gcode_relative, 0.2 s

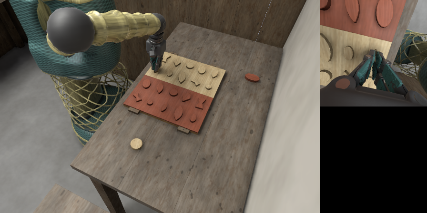R 458 -100 53, 0 0 -100, -98 20 0, 6. Base. Camera 754 -955 852, -19 59 -78, 95 31 0

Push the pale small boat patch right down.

G91 G1 X2.7 Y-1.8 Z25.0 A0.0 B0.0 C0.0 S37.8
